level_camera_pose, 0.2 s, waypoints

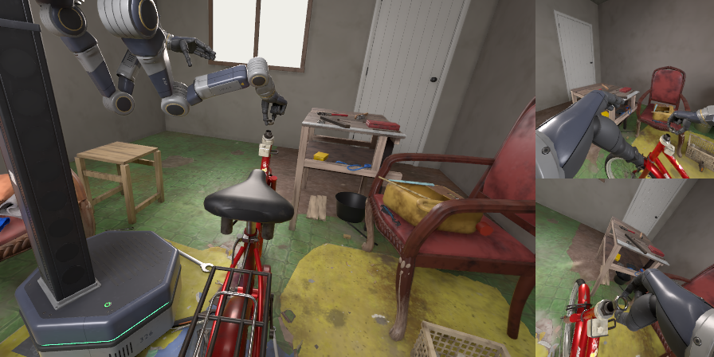R 24 185 1034, 0 96 28, 57 -23 79, 16, tips 15 26 124, 15 68 125, 6 46 62, -10 42 56, -22 41 51. L -274 -15 1186, 68 64 -35, -69 40 -61, 96, tips 15 12 123, 21 -106 124, 4 -106 125, -13 -107 122, -28 -104 102. Camera 989, 3 39 92, 100 -8 0
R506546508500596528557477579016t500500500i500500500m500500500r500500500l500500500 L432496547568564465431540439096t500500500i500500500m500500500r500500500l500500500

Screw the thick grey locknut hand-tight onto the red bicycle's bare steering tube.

R506552510500596527557477579001t501516496i502483495
